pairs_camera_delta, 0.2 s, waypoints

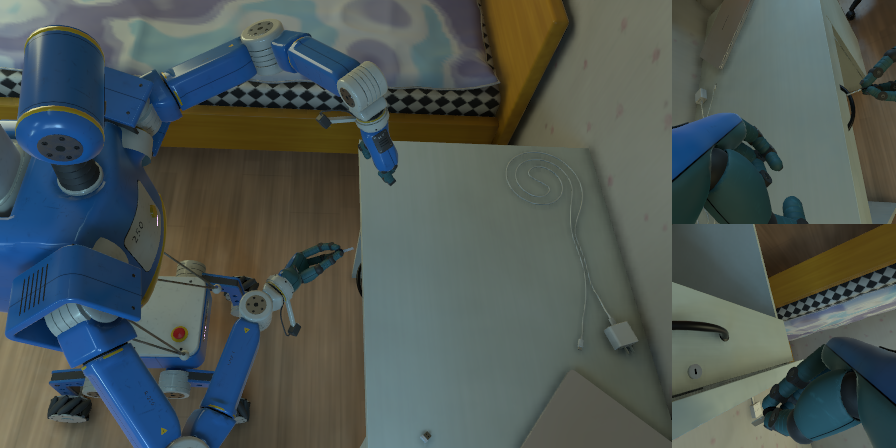R 0 66 1229, 92 -40 -5, -16 -48 86, 0, tips 15 39 124, 25 51 126, 6 53 125. L 83 -125 1181, -7 17 98, -58 -81 9, 19, tips 17 -23 106, 17 -71 107, 6 -44 74. Base. Camera 1231, 6 -52 -85

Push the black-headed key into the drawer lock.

R: position x=-2 y=+15 z=+12 rotation rx=+10.2 ry=-0.5 rz=+3.4 grip=+1 thumb thumb_x=+3 thumb_y=+19 thumb_z=-7 index index_x=-4 index_y=-10 index_z=-4 middle middle_x=-1 middle_y=-9 middle_z=-4 | L: position x=-2 y=-5 z=+0 rotation rx=+0.1 ry=-0.1 rz=+0.1 thumb thumb_x=+0 thumb_y=+0 thumb_z=+0 index index_x=+0 index_y=-1 index_z=+0 middle middle_x=+0 middle_y=+0 middle_z=+0 | base forward=+0 left=+0 turn_left=+0.0
